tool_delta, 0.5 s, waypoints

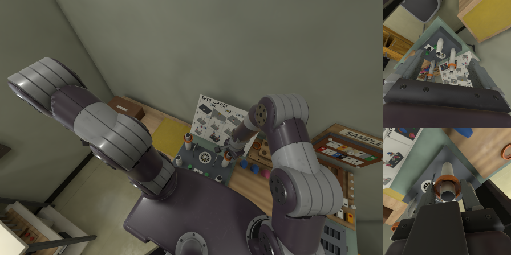R 203 770 302, 0 100 1, 45 0 -89, 55. L -295 634 308, 44 90 6, -14 1 99, 94. Base. Camera 987, 0 85 53, 100 0 0

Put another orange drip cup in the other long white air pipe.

R499501513500500500490 L500500500500500500500 B500500500
